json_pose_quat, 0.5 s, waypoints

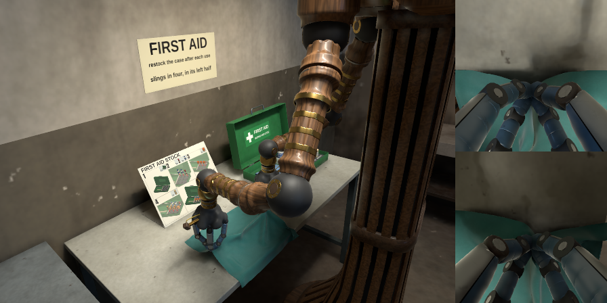R 365 50 877, 0 -3 -100, -58 82 -2, 0, tips 0 -8 179, 9 1 181, 3 12 178, -11 -1 179. L 417 410 875, 1 4 -100, 80 60 3, 1, tips 0 10 180, 10 0 179, 1 -10 179, -11 2 179. Base. Camera -231 1122 1678, 56 -73 -40, -81 -59 -5
{"right": {"position": [0.365, 0.050, 0.877], "rotation": [0.005, 0.304, -0.953, 0.013], "gripper": 0.000, "thumb": [0.000, -0.008, 0.179], "index": [0.009, 0.001, 0.181], "middle": [0.003, 0.012, 0.178], "ring": [-0.011, -0.001, 0.179]}, "left": {"position": [0.417, 0.410, 0.875], "rotation": [0.005, -0.445, -0.896, -0.017], "gripper": 0.001, "thumb": [0.000, 0.010, 0.180], "index": [0.010, 0.000, 0.179], "middle": [0.001, -0.010, 0.179], "ring": [-0.011, 0.002, 0.179]}, "base": [0.000, 0.000, 0.000]}

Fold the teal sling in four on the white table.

{"right": {"position": [0.355, 0.029, 0.930], "rotation": [-0.001, 0.319, -0.948, -0.001], "thumb": [0.000, 0.017, 0.162], "index": [-0.027, 0.000, 0.152], "middle": [0.000, -0.021, 0.155], "ring": [0.022, 0.000, 0.154]}, "left": {"position": [0.402, 0.394, 0.929], "rotation": [-0.001, -0.441, -0.897, 0.002], "gripper": 0.000, "thumb": [0.000, -0.016, 0.163], "index": [-0.025, 0.000, 0.153], "middle": [0.000, 0.024, 0.154], "ring": [0.023, 0.000, 0.154]}}
